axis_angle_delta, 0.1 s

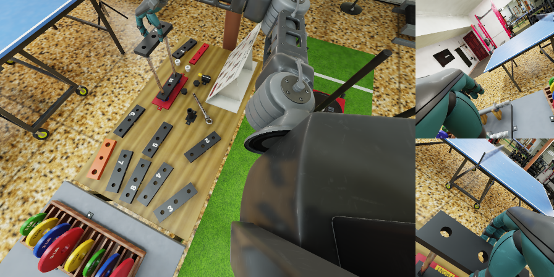R 433 -645 333, -1 0 -100, 94 -33 -1, 49, tips 16 14 125, 24 78 126, 7 78 126, -10 43 56. L 498 342 367, 39 -1 -92, -92 0 -39, 96, tips 15 12 123, 21 -106 124, 4 -106 125, -13 -107 122. Base. Head -85 68. Camera 165 -56 750, 3 -37 -93, -100 -9 0

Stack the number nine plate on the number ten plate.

right position: 0.1 -0.1 -0.2; rotation: -0.63 -0.75 -0.19 0.1; gripper: 3.5; thumb: 0.4 4.5 -1.5; index: -0.2 -2.4 -0.6; middle: -0.2 -2.3 -0.8; ring: 0.0 0.0 0.0
left position: 0.1 -0.1 0.0; rotation: -0.79 -0.61 0.00 0.1
base: 0.0 0.0 0.0
